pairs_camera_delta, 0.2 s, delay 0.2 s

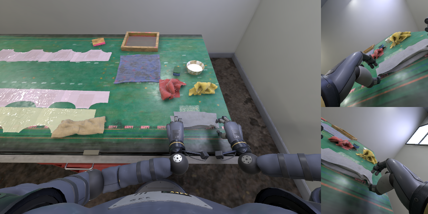R 298 102 668, -7 1 100, 5 -100 2, 34, tips 15 22 124, 24 71 126, 6 72 125, -10 40 66, -21 39 60. L 88 102 667, 7 1 100, 4 100 -1, 35, tips 15 -22 124, 23 -72 126, 6 -72 125, -10 -40 66, -21 -39 59. Base. Head 0 55. Camera 1501, 0 -57 -82

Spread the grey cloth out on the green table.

R: position x=+10 y=-19 z=-21 rotation rx=-5.5 ry=-3.8 rz=-6.5 grip=-1 thumb thumb_x=+0 thumb_y=+0 thumb_z=+0 index index_x=+0 index_y=+1 index_z=+0 middle middle_x=+0 middle_y=+1 middle_z=+0 ring ring_x=+0 ring_y=+0 ring_z=+0 little little_x=+0 little_y=+0 little_z=+0 | L: position x=-10 y=-19 z=-22 rotation rx=-5.1 ry=+3.6 rz=+6.1 grip=+1 thumb thumb_x=+0 thumb_y=+1 thumb_z=+0 index index_x=+0 index_y=+0 index_z=+0 middle middle_x=+0 middle_y=+0 middle_z=+0 ring ring_x=+0 ring_y=+0 ring_z=+0 little little_x=+0 little_y=+0 little_z=+0 | base forward=+0 left=+0 turn_left=+0.0
